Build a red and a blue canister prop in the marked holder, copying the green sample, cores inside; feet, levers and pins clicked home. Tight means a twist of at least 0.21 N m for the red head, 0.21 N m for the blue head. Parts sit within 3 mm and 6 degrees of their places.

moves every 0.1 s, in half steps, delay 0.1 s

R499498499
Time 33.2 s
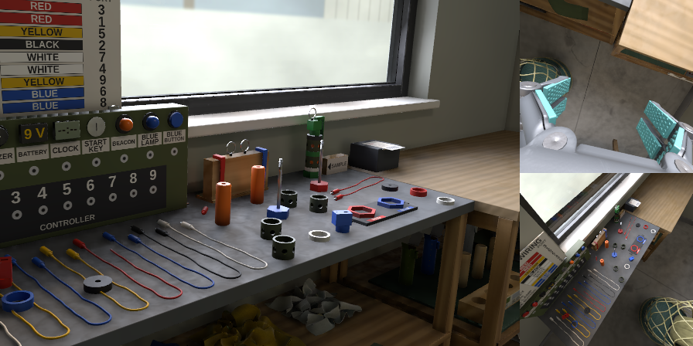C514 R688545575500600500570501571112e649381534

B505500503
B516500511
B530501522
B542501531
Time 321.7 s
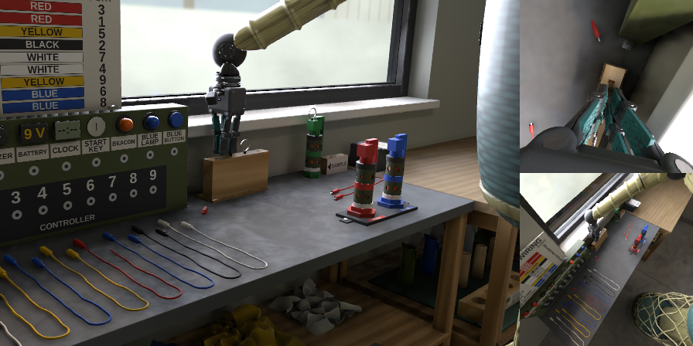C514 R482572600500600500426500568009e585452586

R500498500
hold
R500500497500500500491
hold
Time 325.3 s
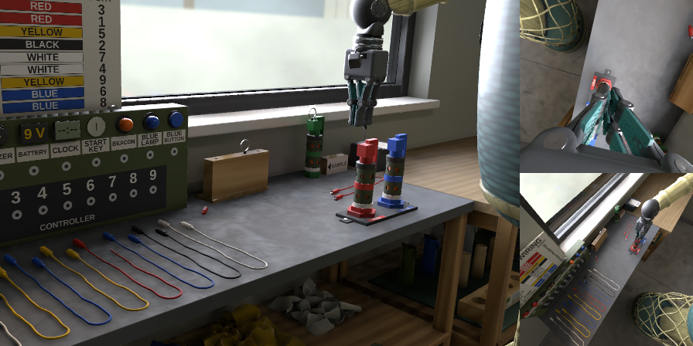C514 R558545567500600500430500572002e669445588

hold
R500508500505500496500
R501516502507500492500
R500518500505500493500
R500516500503500498500
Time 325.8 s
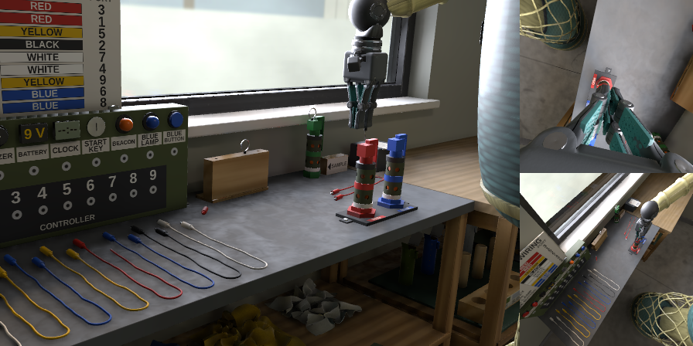C514 R558547568503600503430500572002e664443588

R500512500502500499500
R500510500
hold
hold
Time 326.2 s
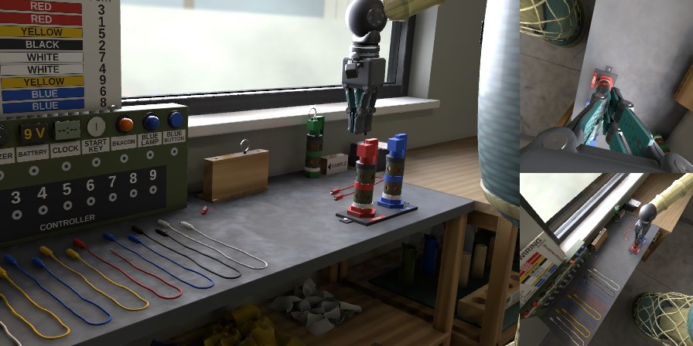C514 R558549568504600504430500572002e662442589

R501498502
R503488500
R502480499
R499478498
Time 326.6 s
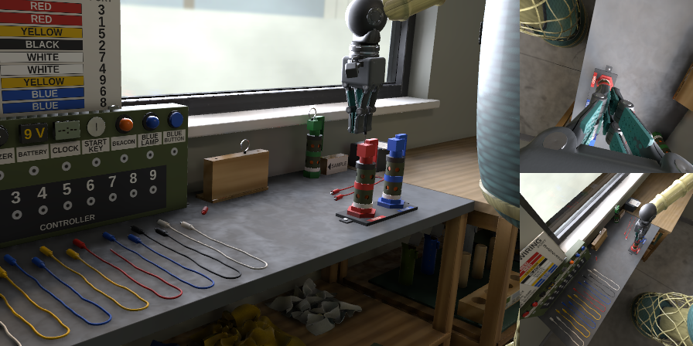C514 R558548568504600504430500572002e664442588

R498488497
hold
hold
hold
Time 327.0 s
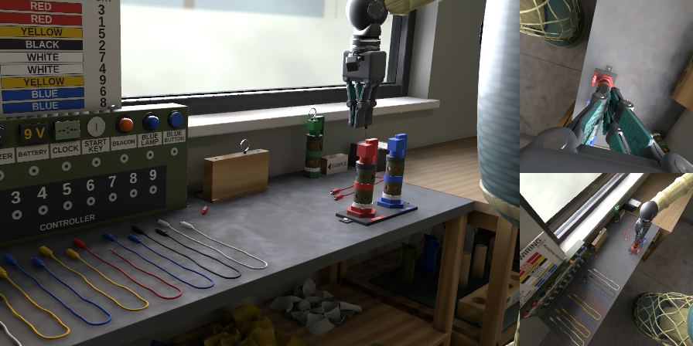C514 R558546568504600504430500572002e664441588

hold
hold
hold
R502508496
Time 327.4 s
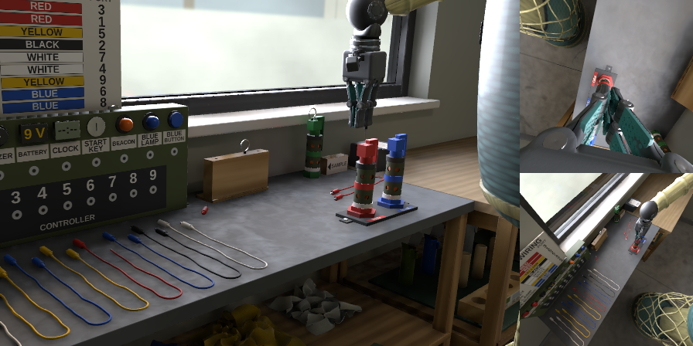C514 R558546568504600504430500572002e664441588

R503516495
R503516495
R502514496
R500512497e497510502
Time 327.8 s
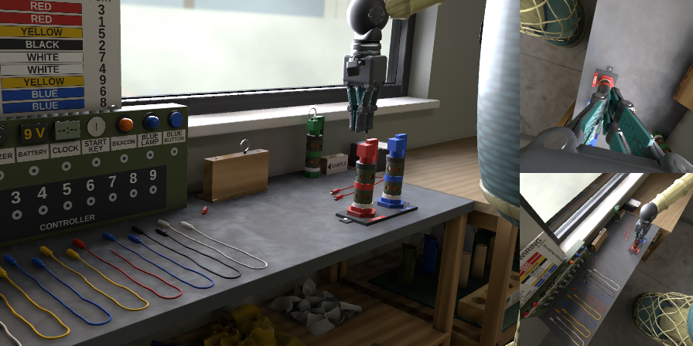C514 R558549567504600504430500572002e663442589

R499510498
hold
hold
hold
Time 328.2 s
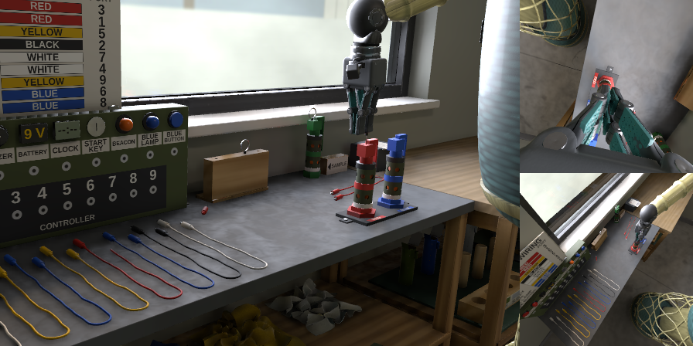C514 R558549567504600504430500572002e663442589

hold
R501502502
R501496502
hold
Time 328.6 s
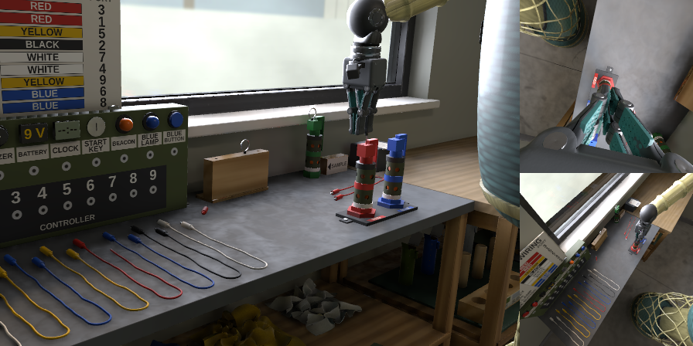C514 R558549567504600504430500572002e664443589

R503496500
R502500499
R499504498
R497506500
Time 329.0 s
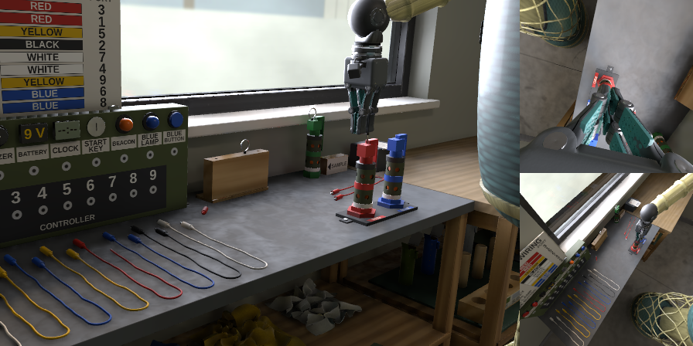C514 R559549567504600504430500572002e664443589

R500508500
R500508500
hold
hold
R500502500
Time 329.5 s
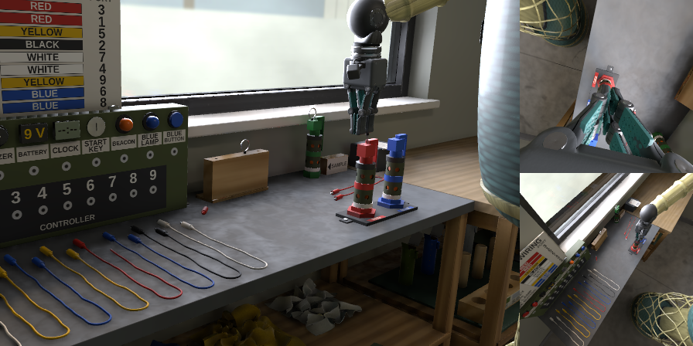C514 R559549567504600504430500572002e663442589

R500496500
R498494497
R495496494
R495502497
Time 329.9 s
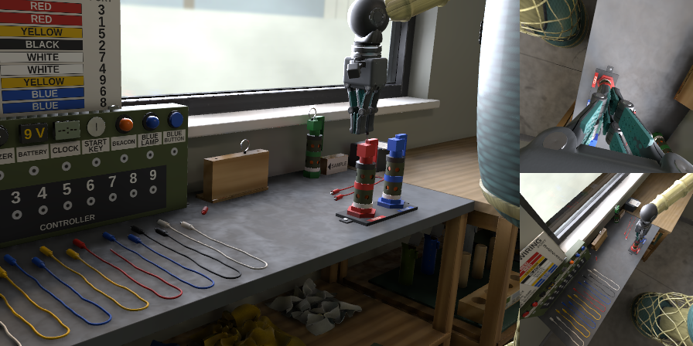C514 R558549567504600503430500572002e664442589

R496504498
R499506498
R502508499
hold
